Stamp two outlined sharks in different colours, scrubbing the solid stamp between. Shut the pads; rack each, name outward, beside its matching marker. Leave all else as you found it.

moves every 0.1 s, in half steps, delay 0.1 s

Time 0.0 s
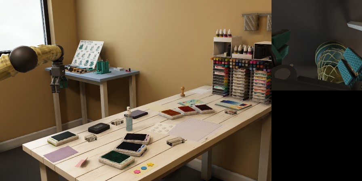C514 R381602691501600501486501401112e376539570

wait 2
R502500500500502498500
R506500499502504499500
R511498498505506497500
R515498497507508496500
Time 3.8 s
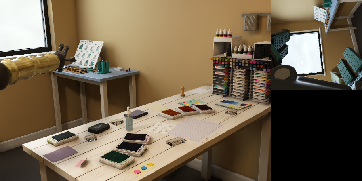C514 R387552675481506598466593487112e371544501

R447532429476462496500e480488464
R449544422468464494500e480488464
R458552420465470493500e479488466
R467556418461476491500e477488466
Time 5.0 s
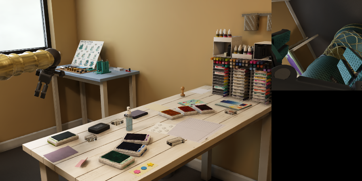C514 R377585621463578550490550414112e357540479

R526530418461512484500e480490479
R530524421461514484500e482490481
R531520423465514483500e483492484
R530516429467514484500e485494484
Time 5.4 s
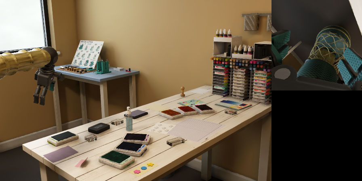C514 R384590603477592530485527405112e353539473

R528510435471516485500e487494486
R527506441473516485500e486492488
R523504446477514486500e488496489
R522500452478514488500e490496489
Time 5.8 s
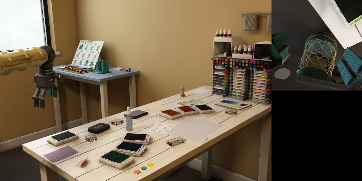C514 R390592590490598514475511404112e350539470

R519498457482512489500e492496492
R517498465486510490500e491496494
R513498472488508491500e493496494
R510498476489508493500e496496499
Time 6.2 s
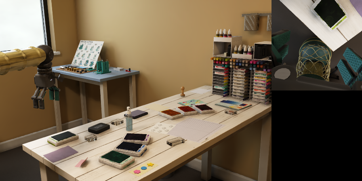C514 R393592582497600505468503405112e349538468

R508498483493506496500e497496497
R504498491497502497500e498498500
hold
R500500500498500500500
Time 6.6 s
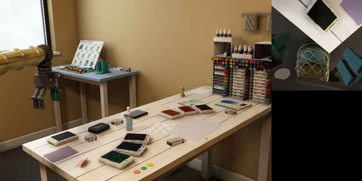C514 R394592579500600501465500406112e348538467

hold
hold
hold
B501500502
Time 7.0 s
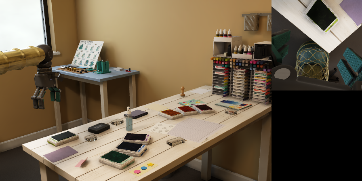C514 R394592579500600500465500407112e348538468

B503500507
B505500514
B508500522
R500500502 B511500528
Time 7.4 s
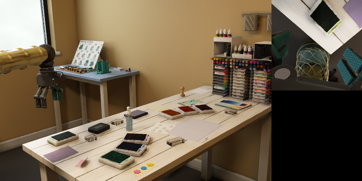C514 R397592583500600500467500406112e352538470

R501500502 B514500535
R501500502 B516501541
B519501547
R499500504 B521501552
